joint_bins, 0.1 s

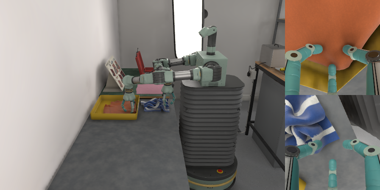R joints 81 7 -92 117 -136 112 134, 341 37 780, 0 0 -100, -49 87 0, 49, tips 0 -33 147, 28 16 146, -28 16 147. L joints 88 9 -110 50 -104 87 -106, 634 94 740, 0 0 -100, -50 -87 0, 49, tips 0 33 146, 28 -16 147, -28 -17 147. Torso joints 248. Base. Camera 451 1816 1542, 4 -93 -37, -100 -4 -2

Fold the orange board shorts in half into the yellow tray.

128 128 128 128 128 128 128 88 128 128 128 128 128 128 128 128 128 130 128 128 129 129 130 127 88 128 128 128 128 128 128 128 128 128 128 128 128 128
